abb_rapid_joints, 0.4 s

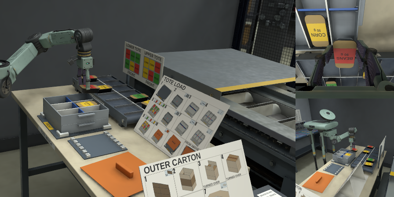R joints -45 111 65 111 -115 -103 -72, 624 -112 981, 6 0 -100, 2 100 0, 58. Torso joints 562. Base. Camera -78 -1677 1549, 54 77 -34, 84 -54 9
MoveAbsJ [-44.9,110.9,65.2,110.5,-115.5,-103.0,-72.2], vmax, fine, tool0;
g_MoveTo 57.7;
Set_torso [562.0];
Set_base [0.0,0.0,0.0];

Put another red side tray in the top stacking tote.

MoveAbsJ [-41.8,114.9,60.7,119.8,-125.2,-100.0,-87.6], vmax, fine, tool0;
g_MoveTo 54.1;
Set_base [0.1,0.0,0.0];
